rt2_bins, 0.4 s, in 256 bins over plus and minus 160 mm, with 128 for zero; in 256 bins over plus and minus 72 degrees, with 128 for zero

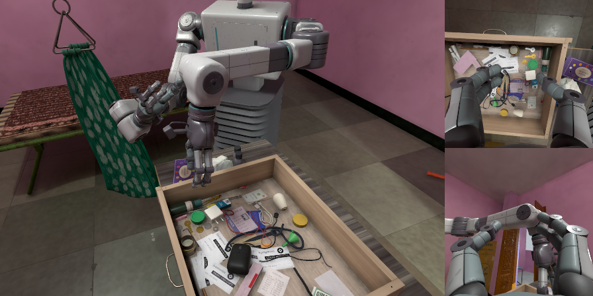R 679 17 412, 0 70 72, 99 -12 11, 60, tips 0 -39 145, 12 38 146, -12 38 146. L 799 142 250, 20 -10 -98, -69 -72 -6, 57, tips 0 38 145, 12 -37 146, -12 -37 146. Camera 1211 411 673, -74 -34 -58, -41 91 -3

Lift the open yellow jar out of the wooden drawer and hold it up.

0 130 128 89 128 129 128 133 128 128 128 128 128 128 128 128 128 130 128 88 128 128 128 138 128 128 128 128 128 128 128 128 128
